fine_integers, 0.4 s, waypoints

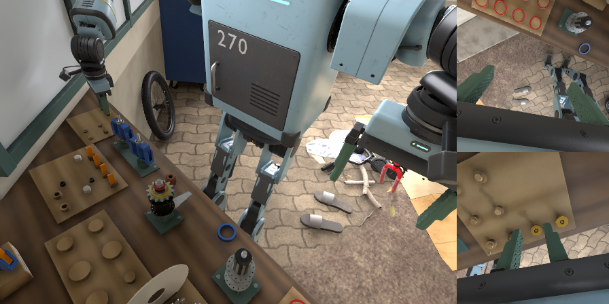R 261 -450 866, 1 0 -100, -27 -96 0, 32. L 306 380 1149, 0 0 -100, 0 -100 0, 110. Base. Camera 626 336 1427, -60 -40 -69, -62 78 8
26122,-44959,86570,31089,-4346,140,3231,30633,38001,114899,31411,25,15,11000,0,0,0

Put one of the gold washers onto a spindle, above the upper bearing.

25362,-45145,86137,31074,-4361,129,3231,30664,38028,114883,31414,24,8,11000,16,-7,0
